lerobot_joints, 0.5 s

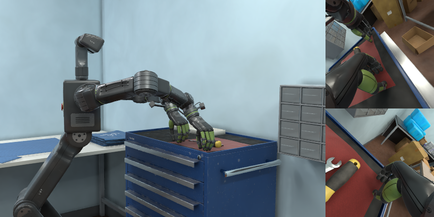R joints 112 50 -123 99 -114 83 -70, 532 -358 17, -1 0 -100, 51 -86 -1, 29, tips 15 25 124, 21 69 125, 4 69 125, -13 69 122, -27 72 109. L joints 87 5 -89 83 81 -54 10, 462 -159 18, 0 1 -100, -34 94 1, 28, tips 15 -25 124, 21 -68 126, 4 -69 125, -12 -70 122, -28 -72 109. Torso joints 432. Base. Camera -44 -1848 343, 25 96 -10, 97 -25 0
{"right_j1.pos": 111.7, "right_j2.pos": 49.9, "right_j3.pos": -123.1, "right_j4.pos": 98.8, "right_j5.pos": -114.3, "right_j6.pos": 83.4, "right_j7.pos": -69.8, "right_grip.pos": 31, "right_thumb_x.pos": 14.8, "right_thumb_y.pos": 24.6, "right_thumb_z.pos": 124.2, "right_index_x.pos": 21.2, "right_index_y.pos": 68.8, "right_index_z.pos": 125.1, "right_middle_x.pos": 4.1, "right_middle_y.pos": 69.0, "right_middle_z.pos": 125.3, "right_ring_x.pos": -12.6, "right_ring_y.pos": 69.1, "right_ring_z.pos": 122.0, "right_little_x.pos": -27.1, "right_little_y.pos": 71.9, "right_little_z.pos": 109.3, "left_j1.pos": 86.9, "left_j2.pos": 5.1, "left_j3.pos": -88.7, "left_j4.pos": 83.3, "left_j5.pos": 80.5, "left_j6.pos": -54.3, "left_j7.pos": 10.2, "left_grip.pos": 30, "left_thumb_x.pos": 15.1, "left_thumb_y.pos": -25.0, "left_thumb_z.pos": 124.4, "left_index_x.pos": 20.9, "left_index_y.pos": -68.4, "left_index_z.pos": 125.6, "left_middle_x.pos": 4.1, "left_middle_y.pos": -68.6, "left_middle_z.pos": 125.4, "left_ring_x.pos": -12.4, "left_ring_y.pos": -69.8, "left_ring_z.pos": 121.7, "left_little_x.pos": -27.6, "left_little_y.pos": -71.8, "left_little_z.pos": 109.1, "t1.pos": 432.0, "forward.pos": 0.0, "left.pos": 0.0, "turn_left.pos": 0.0}

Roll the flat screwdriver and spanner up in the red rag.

{"right_j1.pos": 110.6, "right_j2.pos": 49.7, "right_j3.pos": -123.3, "right_j4.pos": 98.2, "right_j5.pos": -114.9, "right_j6.pos": 82.4, "right_j7.pos": -69.3, "right_grip.pos": 30, "right_thumb_x.pos": 14.7, "right_thumb_y.pos": 24.2, "right_thumb_z.pos": 124.2, "right_index_x.pos": 21.2, "right_index_y.pos": 68.8, "right_index_z.pos": 126.0, "right_middle_x.pos": 4.1, "right_middle_y.pos": 69.1, "right_middle_z.pos": 125.2, "right_ring_x.pos": -12.6, "right_ring_y.pos": 69.0, "right_ring_z.pos": 122.0, "right_little_x.pos": -27.0, "right_little_y.pos": 71.9, "right_little_z.pos": 109.3, "left_j1.pos": 85.9, "left_j2.pos": 4.8, "left_j3.pos": -89.1, "left_j4.pos": 82.7, "left_j5.pos": 79.9, "left_j6.pos": -53.6, "left_j7.pos": 9.8, "left_grip.pos": 30, "left_thumb_x.pos": 15.2, "left_thumb_y.pos": -25.0, "left_thumb_z.pos": 124.4, "left_index_x.pos": 20.9, "left_index_y.pos": -68.6, "left_index_z.pos": 125.6, "left_middle_x.pos": 4.1, "left_middle_y.pos": -68.5, "left_middle_z.pos": 125.5, "left_ring_x.pos": -12.5, "left_ring_y.pos": -69.9, "left_ring_z.pos": 121.7, "left_little_x.pos": -27.5, "left_little_y.pos": -71.7, "left_little_z.pos": 109.1, "t1.pos": 431.8, "forward.pos": 0.0, "left.pos": 0.0, "turn_left.pos": 0.0}
